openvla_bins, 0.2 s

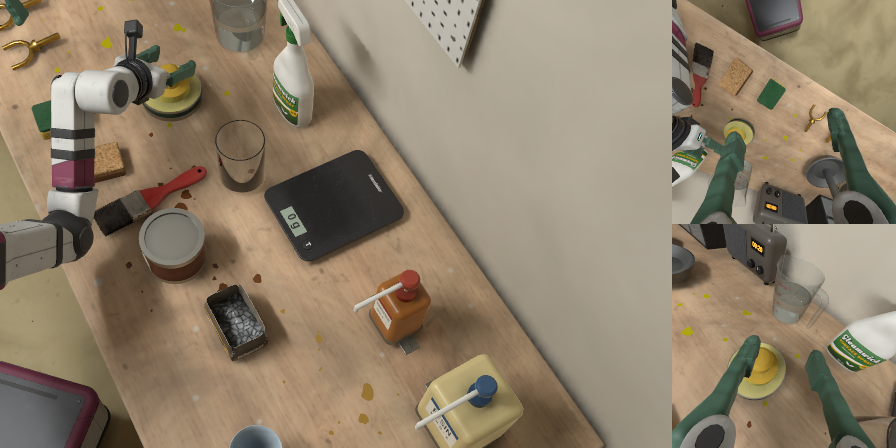R -299 -293 1441, 32 -40 86, 90 40 -15, 58. L -558 -348 1274, -7 48 88, -96 -26 7, 100. Camera 1293, 7 -48 -87

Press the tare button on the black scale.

143 151 105 126 132 137 97 128 128 128 128 128 128 255
